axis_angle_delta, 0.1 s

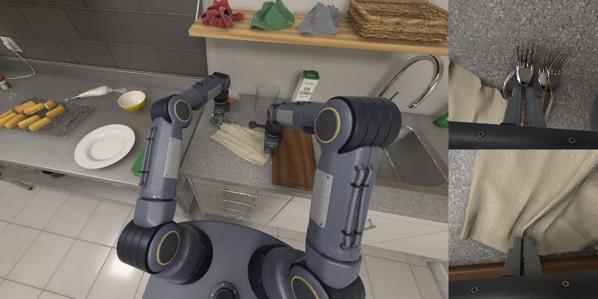R 519 -89 22, 0 0 -100, 100 0 0, 2. L 666 157 26, 0 0 -100, 100 1 0, 5. Base. Head 11 54. Camera 46 15 635, 58 12 -81, 20 -98 0

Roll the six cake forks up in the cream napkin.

right position: 0.0 0.0 0.0; gripper: 0.0
left position: 0.0 0.0 1.5; rotation: -0.09 -1.00 0.03 0.2; gripper: 0.3
base: 0.0 0.0 0.0
